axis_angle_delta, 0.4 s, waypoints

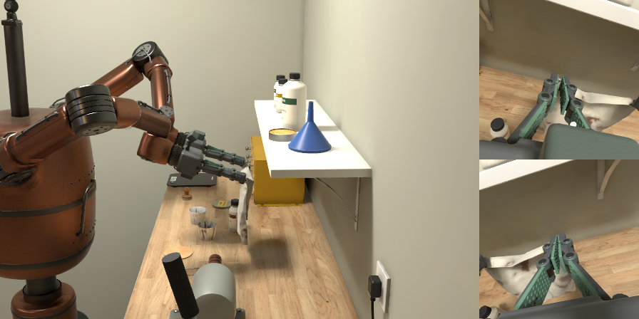R 669 -141 302, 94 0 -33, 0 -100 0, 1. L 670 26 301, 94 1 -33, 1 -100 0, 7. Camera 649 -1678 811, 1 96 -28, 100 -2 -1

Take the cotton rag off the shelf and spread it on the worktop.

right position: 12.3 -0.1 -2.3; rotation: 0.02 -1.00 -0.03 4.2; gripper: 0.0
left position: 12.2 0.1 -2.2; rotation: -0.02 -1.00 -0.08 4.2; gripper: 0.7
